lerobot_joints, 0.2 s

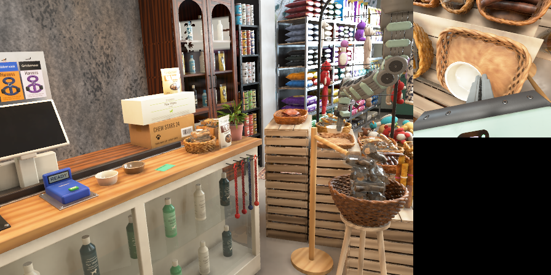R joints 50 6 -26 19 -43 -28 -115, 648 -184 115, 27 -7 -96, -94 22 -28, 3. Torso joints 381. Base. Camera -959 1286 607, 92 -31 -24, -33 -94 -6
{"j1.pos": 49.8, "j2.pos": 6.0, "j3.pos": -26.3, "j4.pos": 19.0, "j5.pos": -43.4, "j6.pos": -28.2, "j7.pos": -115.3, "grip.pos": 3, "t1.pos": 380.9, "forward.pos": 0.0, "left.pos": 0.0, "turn_left.pos": 0.0}

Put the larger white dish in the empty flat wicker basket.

{"j1.pos": 53.0, "j2.pos": 6.2, "j3.pos": -24.6, "j4.pos": 16.6, "j5.pos": -39.7, "j6.pos": -25.6, "j7.pos": -112.8, "grip.pos": 0, "t1.pos": 381.0, "forward.pos": -0.1, "left.pos": 0.0, "turn_left.pos": 0.0}
